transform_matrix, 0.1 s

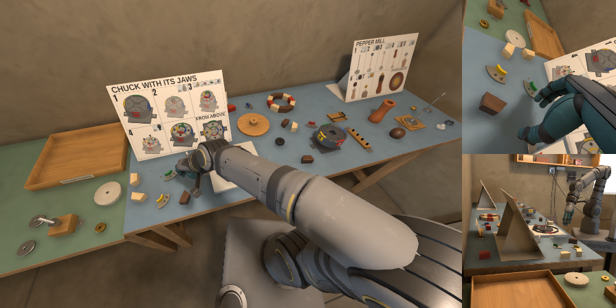R 250 318 958, 1 -1 -100, 41 91 0, 45, tips 13 11 105, 18 69 105, 4 68 105. Base. Camera 12 165 1430, 59 5 -81, 8 -100 0
matrix: -0.911 0.411 0.012 0.250 0.411 0.911 -0.011 0.318 -0.015 -0.005 -1.000 0.958; gripper: 0.045; thumb: 0.013 0.011 0.105; index: 0.018 0.069 0.105; middle: 0.004 0.068 0.105
base: 0.000 0.000 0.000

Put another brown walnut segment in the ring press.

matrix: -0.975 0.221 -0.004 0.216 0.221 0.975 -0.003 0.341 0.003 -0.004 -1.000 0.917; thumb: 0.013 0.010 0.105; index: 0.018 0.068 0.105
